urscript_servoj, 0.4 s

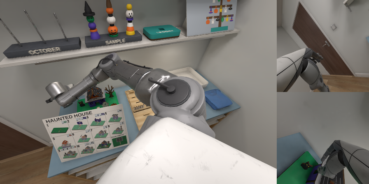R joints 68 39 -90 78 39 -79 95, 762 -264 962, -9 -25 -96, 86 -51 5, 8, tips 16 34 134, 17 68 135, 7 47 77, -11 43 71. L joints -11 52 -20 133 -8 -50 57, 520 355 1042, 46 0 -89, -89 0 -46, 104, tips 9 10 133, 25 -112 135, 6 -113 135, -11 -113 131. Torso joints 872. Base. Head -58 47. Camera 97 -66 1571, 36 -58 -73, -85 -53 0
servoj([1.1844, 0.6776, -1.5790, 1.3594, 0.6844, -1.3729, 1.6659]) # right
rq_move(235) # right
set_thumb([0.016, 0.034, 0.134]) # right
set_index([0.017, 0.068, 0.135]) # right
set_middle([0.007, 0.047, 0.077]) # right
set_ring([-0.011, 0.043, 0.071]) # right
servoj([-0.1849, 0.9056, -0.3417, 2.3126, -0.1309, -0.8645, 1.0016]) # left
rq_move(0) # left
set_thumb([0.009, 0.010, 0.133]) # left
set_index([0.025, -0.112, 0.135]) # left
set_middle([0.006, -0.113, 0.135]) # left
set_ring([-0.011, -0.113, 0.131]) # left
set_torso([0.872])
set_base([0.000, 0.000, 0.0000])
set_head([-1.0138, 0.8207])

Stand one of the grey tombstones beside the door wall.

servoj([1.2286, 0.7861, -1.5760, 1.5304, 0.7967, -1.3618, 1.3870]) # right
set_thumb([0.016, 0.033, 0.134]) # right
set_middle([0.007, 0.047, 0.079]) # right
set_base([0.000, 0.000, -0.0001])
